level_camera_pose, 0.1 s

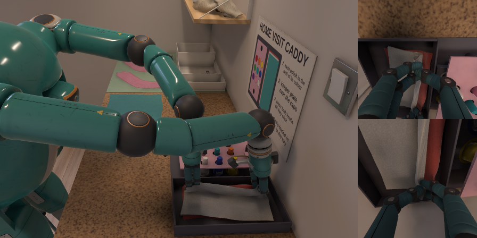R 250 585 586, 21 98 5, -1 -5 100, 0, tips 0 4 141, 12 13 145, -12 16 144. L 56 573 597, 9 100 -4, 0 4 100, 0, tips 0 1 140, 12 2 141, -12 8 142. Base. Camera 1411, 1 52 85, 100 -3 0
R562646396521598505499495600000t500500500i500500500m500500500 L514643399509600496500504600000t500500500i500500500m500500500 B500500500

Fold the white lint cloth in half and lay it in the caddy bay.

R563646397t500520486i500479491m500483494 L514643400508600497500503600000t500484490i500511494m500514491
